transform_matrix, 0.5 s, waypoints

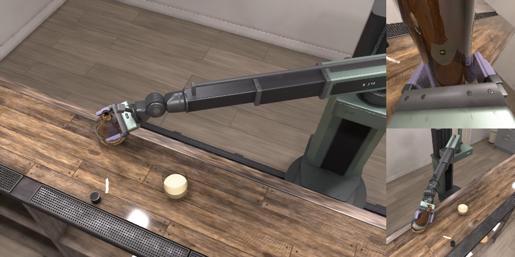R 647 -810 1093, 62 -73 -30, -54 -67 52, 84. Camera 1246 -190 2129, -55 -27 -79, -42 91 -1
matrix: 0.574 -0.539 0.616 0.647 0.157 -0.666 -0.729 -0.810 0.803 0.516 -0.298 1.093; gripper: 0.084

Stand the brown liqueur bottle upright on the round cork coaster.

matrix: 0.420 -0.616 0.666 0.623 0.020 -0.727 -0.686 -0.828 0.907 0.302 -0.293 1.095; gripper: 0.075
